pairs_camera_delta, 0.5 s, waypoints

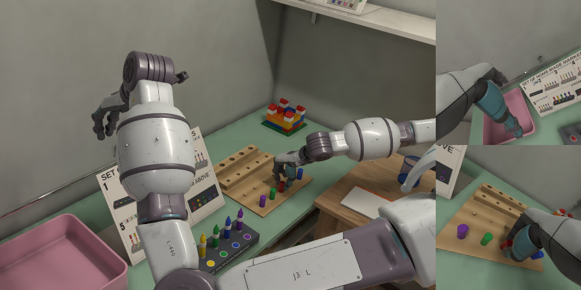R 244 144 1665, -5 84 54, -58 -46 67, 6, tips 22 40 154, 23 80 155, 8 54 93. L -224 -7 1074, -5 84 54, 77 38 -52, 119, tips 22 14 152, 30 -130 154, 6 -130 154. Base. Camera 1050, 6 -84 -54

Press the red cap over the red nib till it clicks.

R: position x=+1 y=-14 z=-9 grip=-6 thumb thumb_x=+1 thumb_y=+10 thumb_z=-3 index index_x=+1 index_y=-9 index_z=-3 middle middle_x=+0 middle_y=-1 middle_z=-4 | L: position x=+0 y=+0 z=+0 | base forward=+0 left=+0 turn_left=+0.0
